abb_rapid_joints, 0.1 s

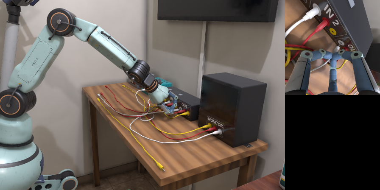R joints 25 16 101 55 19 -1, 612 -216 35, 64 -8 -76, 25 -92 31, 0, tips 0 -8 133, 5 3 131, -8 6 134. Torso joints 24. Base. Camera 45 -1046 436, 42 85 -31, 90 -44 1
MoveAbsJ [24.9,15.6,100.6,55.2,18.9,-1.5], vmax, fine, tool0;
g_MoveTo 0.0;
Set_thumb [0.0,-8.5,132.9];
Set_index [4.6,3.2,130.9];
Set_middle [-7.7,6.4,133.8];
Set_torso [24.2];
Set_base [0.0,0.0,0.0];

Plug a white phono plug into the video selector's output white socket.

MoveAbsJ [25.5,15.5,101.5,63.0,19.0,-10.0], vmax, fine, tool0;
g_MoveTo 4.8;
Set_thumb [0.0,6.0,121.8];
Set_index [-11.9,-6.8,116.4];
Set_middle [10.8,-6.6,115.2];
